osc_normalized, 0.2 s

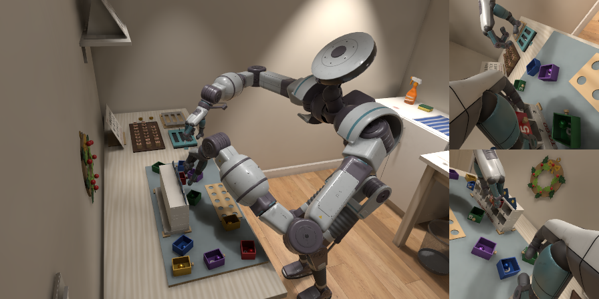R 659 -330 152, 12 7 -99, 85 50 14, 18, tips 24 32 133, 25 85 135, 9 55 92. L 746 -54 135, 44 0 -90, -3 100 -1, 37, tips 22 -19 153, 22 -98 154, 9 -54 87. Base. Camera 972 1013 909, -29 -81 -51, -95 31 5

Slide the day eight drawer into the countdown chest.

[0.000, 0.000, 0.000, 0.000, 0.000, 0.000, 0.70, 0.000, 0.000, 0.000, 0.000, 0.000, 0.000, 0.000, 0.000, 0.000, -0.076, 0.057, -0.009, 0.014, -0.029, 0.062, 0.38, 0.000, 0.000, 0.000, 0.000, 0.000, 0.000, -0.006, -0.003, 0.012, 0.000, 0.000, 0.000]
